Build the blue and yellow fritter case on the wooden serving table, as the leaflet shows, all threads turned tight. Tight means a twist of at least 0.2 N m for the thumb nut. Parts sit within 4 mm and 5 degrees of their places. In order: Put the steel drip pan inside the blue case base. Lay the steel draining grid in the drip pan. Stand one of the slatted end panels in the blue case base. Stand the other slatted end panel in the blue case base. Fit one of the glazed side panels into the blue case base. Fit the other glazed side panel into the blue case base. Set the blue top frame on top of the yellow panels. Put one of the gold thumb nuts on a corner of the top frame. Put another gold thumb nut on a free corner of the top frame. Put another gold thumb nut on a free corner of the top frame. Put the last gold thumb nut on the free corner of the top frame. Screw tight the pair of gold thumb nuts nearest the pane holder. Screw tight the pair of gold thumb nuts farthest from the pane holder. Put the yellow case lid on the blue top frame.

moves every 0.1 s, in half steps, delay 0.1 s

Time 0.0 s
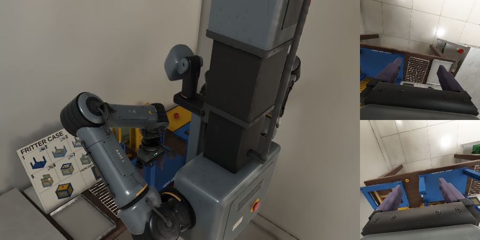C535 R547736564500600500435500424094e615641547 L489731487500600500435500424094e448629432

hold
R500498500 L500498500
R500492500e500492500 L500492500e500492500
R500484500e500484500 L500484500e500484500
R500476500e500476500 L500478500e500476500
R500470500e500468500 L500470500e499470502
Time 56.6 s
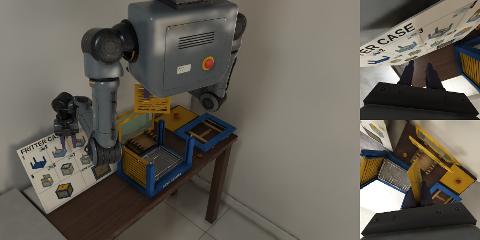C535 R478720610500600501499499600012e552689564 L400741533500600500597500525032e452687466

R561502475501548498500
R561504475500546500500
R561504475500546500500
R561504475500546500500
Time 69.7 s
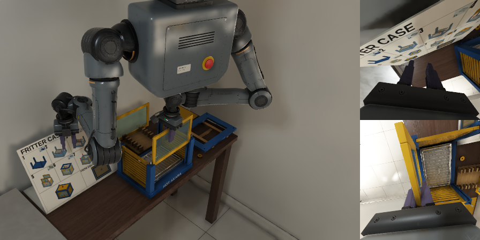C535 R506736547500600499424500565012e596677557 L400741533500600500597500525032e452687466

R501574502
R501578502
R501580502
R501578502e481508516
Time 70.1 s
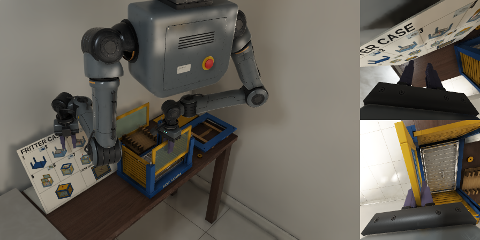C535 R506753547500600500424500565012e593678563 L400741533500600500597500525032e452687466

R499576502
R499566502
R499550504500500500514
R501528502500500500500
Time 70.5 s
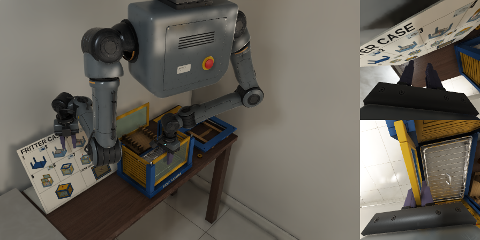C535 R506768547500600500424500565012e589680565 L400741533500600500597500525032e452687466

R499510502
hold
hold
hold
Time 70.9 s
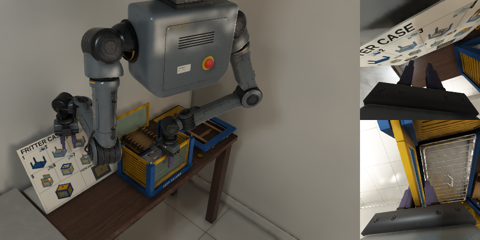C535 R506771547500600500424500565026e588681565 L400741533500600500597500525032e452687466

hold
hold
hold
hold
R500470500
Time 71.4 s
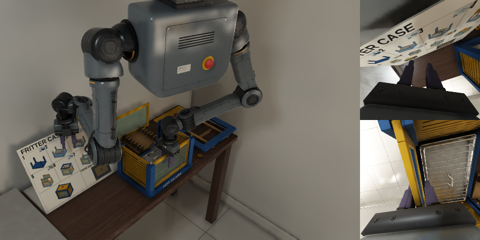C535 R506771547500600500424500565026e588681565 L400741533500600500597500525032e452687466

R500438500
R499412502
R494400509
R468426543
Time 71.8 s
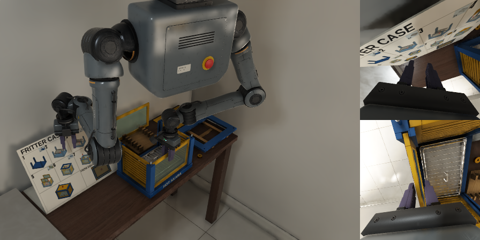C535 R506759547500600500424500565026e592679564 L400741533500600500597500525032e452687466

R442464580
R429488595500502500500
R429498597
R430504599
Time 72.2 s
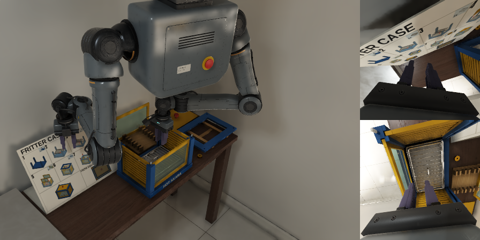C535 R495748562500600499424500565026e585683550 L400741533500600500597500525032e452687466

R428506599
R429506597502502501500
R429504597
R430506599500502500500
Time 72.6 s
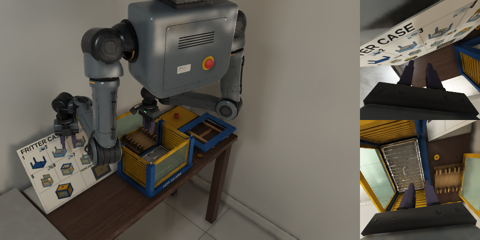C535 R479749584500600500425500566026e563688550 L400741533500600500597500525032e452687466

R428506599
R429506597502502501500
R431506596
R431506596
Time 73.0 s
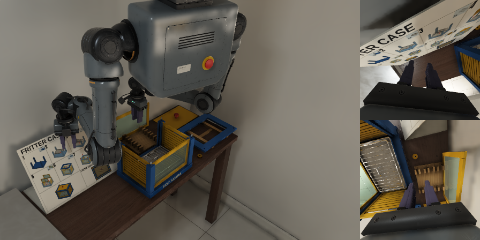C535 R464751606500600499426500567026e542688562 L400741533500600500597500525032e452687466

R434504592500502500500e419464580
R447504575
R463502552
R482504522
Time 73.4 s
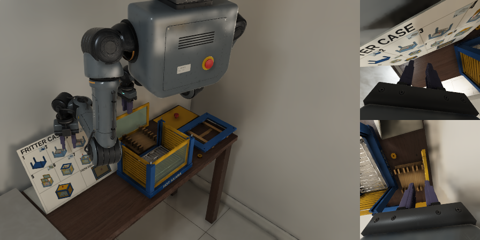C535 R450752626500600500427501568026e524681578 L400741533500600500597500525032e452687466

R501500498500500500500
hold
R499500502
hold
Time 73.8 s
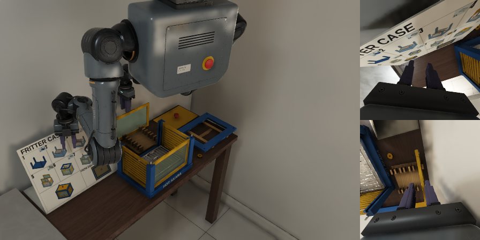C535 R448752627500600500426500568026e523680580 L400741533500600500597500525032e452687466

hold
R505504503502500501514
R513510507503500503500
R516512510505502505500
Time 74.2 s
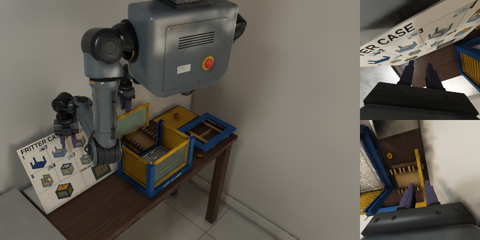C535 R448752628500600500426500568026e523680580 L400741533500600500597500525032e452687466

R514510510
R511510507503500503500
R507512506503500503500
R503532503
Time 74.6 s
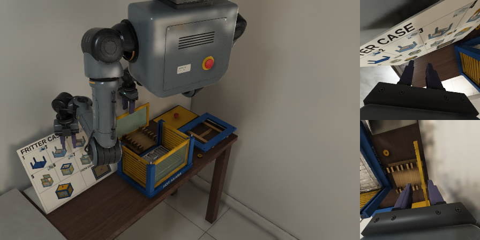C535 R451755630497600503427495568040e527681580 L400741533500600500597500525032e452687466

R499554502
R498564501
R498564501
R497550503
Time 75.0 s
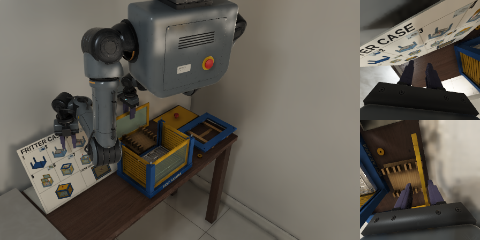C535 R452766630496600503427495568040e525680582 L400741533500600500597500525032e452687466

R498536501500500500467
R500522500
R498510499
R498504499
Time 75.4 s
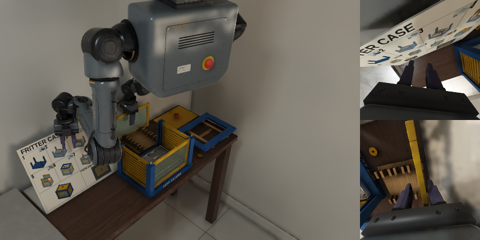C535 R451774631496600503427495568040e520677585 L400741533500600500597500525032e452687466

R500502500
hold
hold
hold
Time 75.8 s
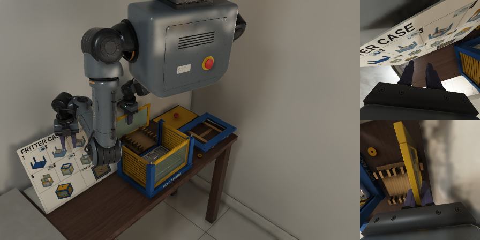C535 R451775631496600504427495568012e519676585 L400741533500600500597500525032e452687466

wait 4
R501502498
hold
hold
R503476497
R503450497
R502432499
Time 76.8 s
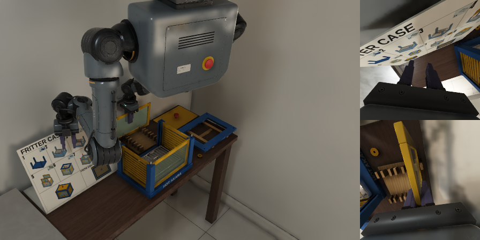C535 R452771630496600503427495568012e521678584 L400741533500600500597500525032e452687466

R503418497
R505400489
R510388480499498498500
R514388464
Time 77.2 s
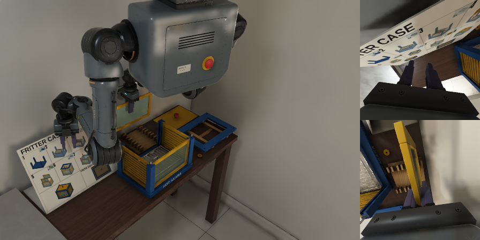C535 R453751628496600503427495568012e528682578 L400741533500600500597500525032e452687466

R518394447499498498500
R526408426
R530424411497498497500e522514433
R533446397497498497500e529512429
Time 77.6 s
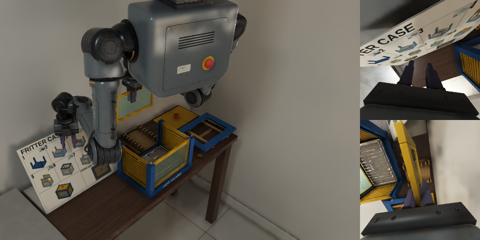C535 R458729615498600502426497567012e534686567 L400741533500600500597500525032e452687466

R534462389499498498500e542510435
R535480383497498497500
R534492387
R529498406499498498500
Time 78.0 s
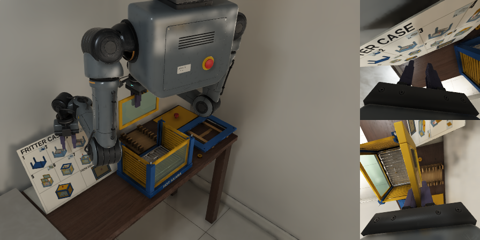C535 R466722590499600501425499567012e543688552 L400741533500600500597500525032e452687466

R520500433
R509500465
R501500488
hold
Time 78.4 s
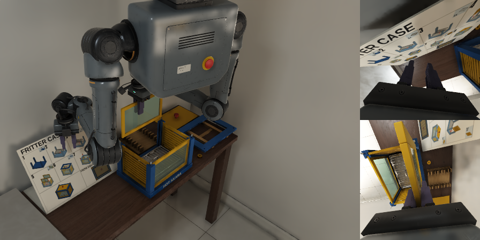C535 R470722578500600500425500566012e551689548 L400741533500600500597500525032e452687466

hold
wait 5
R498498501
hold
hold
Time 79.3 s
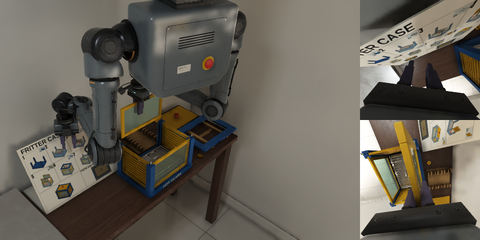C535 R469722578500600500425500566012e551689548 L400741533500600500597500525032e452687466

hold
R502512501500498500500
R502526501
R502528501
R500524500
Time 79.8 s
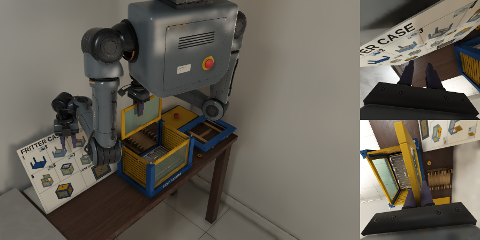C535 R469725578500600500424500565012e552689548 L400741533500600500597500525032e452687466

R499520502
R499516502
R500514500
R500512500
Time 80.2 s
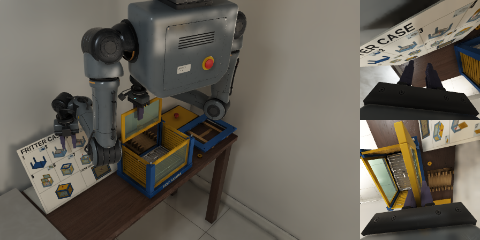C535 R469730578500600500424500565012e553689549 L400741533500600500597500525032e452687466

hold
hold
R500498500
hold
R500502500
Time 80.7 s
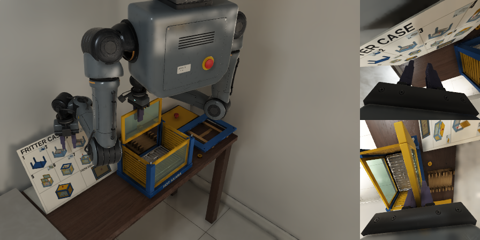C535 R469732578500600500424500565012e554689549 L400741533500600500597500525032e452687466

R500522500
R500544500
R500562500
R500572500
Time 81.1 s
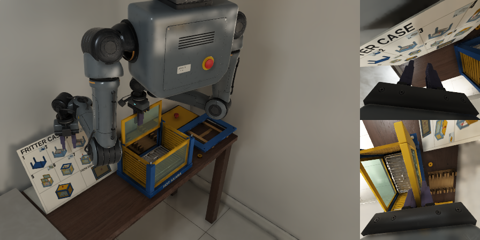C535 R469739578500600500424500565012e555689551 L400741533500600500597500525032e452687466

R502576501
R502576501
R500576500
R499574502
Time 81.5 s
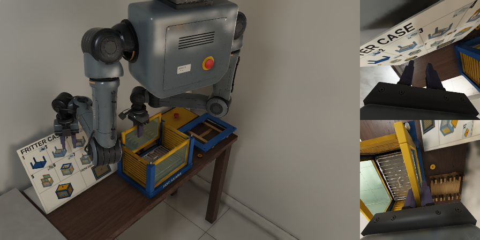C535 R469757578500600500424500565012e556689556 L400741533500600500597500525032e452687466

R500562500e489500524
R500548500500500500514
R500526500
R500508500
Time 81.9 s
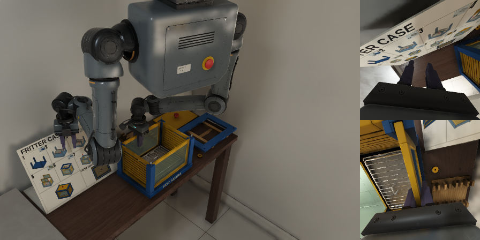C535 R469770578500600500424500565012e554689560 L400741533500600500597500525032e452687466

hold
hold
hold
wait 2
R500470500
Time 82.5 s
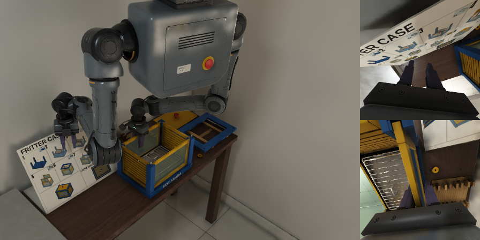C535 R469770578500600500424500565026e553689561 L400741533500600500597500525032e452687466

R500436500
R500408500
R498394499
R498406499
